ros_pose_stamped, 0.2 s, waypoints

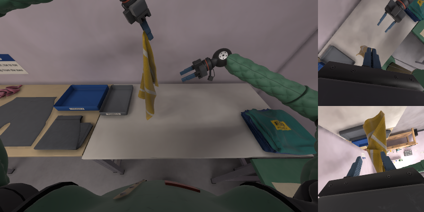R 677 -141 371, -1 86 -51, -100 -1 0, 55. L 657 38 580, 22 -40 -89, -89 -47 0, 2. Base. Head 0 49. Camera 141 -2 726, 65 0 -76, 0 -100 0
right_pose: {position: {x: 0.6773, y: -0.1413, z: 0.3713}, orientation: {x: -0.617, y: 0.612, z: 0.351, w: 0.348}}
right_gripper: {position: 0.0550}
left_pose: {position: {x: 0.6574, y: 0.0380, z: 0.5805}, orientation: {x: 0.832, y: -0.503, z: 0.201, w: 0.119}}
left_gripper: {position: 0.0025}
base: {forward: 0.0000, left: 0.0000, turn_left: 0.000}
head: {pan: 0.000, tilt: 0.850}

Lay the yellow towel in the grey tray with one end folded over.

right_pose: {position: {x: 0.6776, y: -0.1345, z: 0.3737}, orientation: {x: -0.615, y: 0.611, z: 0.354, w: 0.351}}
right_gripper: {position: 0.0520}
left_pose: {position: {x: 0.6574, y: 0.0374, z: 0.5811}, orientation: {x: 0.861, y: -0.452, z: 0.208, w: 0.106}}
left_gripper: {position: 0.0000}
head: {pan: 0.000, tilt: 0.847}
